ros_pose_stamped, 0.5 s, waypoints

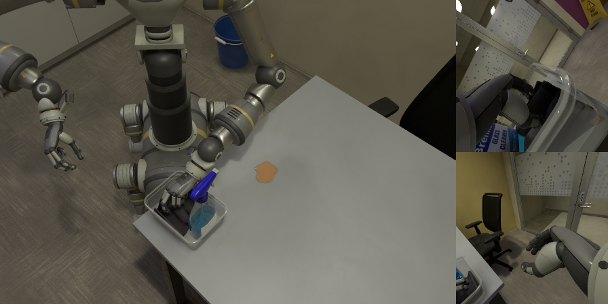R 440 -221 224, 38 61 -70, 88 -47 6, 22, tips 13 22 104, 20 56 105, 5 57 105, -8 34 56, -18 33 50. L 488 30 45, 39 -14 -91, -47 82 -33, 42, tips 13 -12 105, 20 -66 105, 5 -67 105, -9 -34 56, -18 -33 50. Camera 1089 126 1119, -59 6 -80, 7 100 2
right_pose: {position: {x: 0.4396, y: -0.2209, z: 0.2237}, orientation: {x: -0.786, y: -0.482, z: -0.346, w: 0.173}}
right_gripper: {position: 0.0220}
right_thumb: {thumb_x: 0.0126, thumb_y: 0.0220, thumb_z: 0.1043}
right_index: {index_x: 0.0197, index_y: 0.0564, index_z: 0.1054}
right_middle: {middle_x: 0.0052, middle_y: 0.0569, middle_z: 0.1048}
right_ring: {ring_x: -0.0082, ring_y: 0.0336, ring_z: 0.0557}
right_little: {little_x: -0.0180, little_y: 0.0326, little_z: 0.0503}
left_pose: {position: {x: 0.4880, y: 0.0302, z: 0.0451}, orientation: {x: -0.275, y: 0.938, z: -0.125, w: 0.172}}
left_gripper: {position: 0.0416}
left_thumb: {thumb_x: 0.0128, thumb_y: -0.0122, thumb_z: 0.1047}
left_index: {index_x: 0.0198, index_y: -0.0662, index_z: 0.1052}
left_middle: {middle_x: 0.0054, middle_y: -0.0666, middle_z: 0.1048}
left_ring: {ring_x: -0.0086, ring_y: -0.0338, ring_z: 0.0555}
left_little: {little_x: -0.0181, little_y: -0.0326, little_z: 0.0503}

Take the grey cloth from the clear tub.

right_pose: {position: {x: 0.4400, y: -0.2205, z: 0.2240}, orientation: {x: -0.786, y: -0.482, z: -0.346, w: 0.173}}
right_gripper: {position: 0.0222}
right_thumb: {thumb_x: 0.0131, thumb_y: 0.0219, thumb_z: 0.1044}
right_index: {index_x: 0.0197, index_y: 0.0566, index_z: 0.1054}
right_middle: {middle_x: 0.0052, middle_y: 0.0568, middle_z: 0.1049}
right_ring: {ring_x: -0.0090, ring_y: 0.0336, ring_z: 0.0558}
right_little: {little_x: -0.0184, little_y: 0.0327, little_z: 0.0499}
left_pose: {position: {x: 0.4880, y: 0.0305, z: 0.0451}, orientation: {x: -0.271, y: 0.938, z: -0.129, w: 0.174}}
left_gripper: {position: 0.0256}
left_thumb: {thumb_x: 0.0128, thumb_y: -0.0218, thumb_z: 0.1047}
left_index: {index_x: 0.0198, index_y: -0.0573, index_z: 0.1052}
left_middle: {middle_x: 0.0054, middle_y: -0.0596, middle_z: 0.1048}
left_ring: {ring_x: -0.0088, ring_y: -0.0334, ring_z: 0.0556}
left_little: {little_x: -0.0181, little_y: -0.0325, little_z: 0.0505}
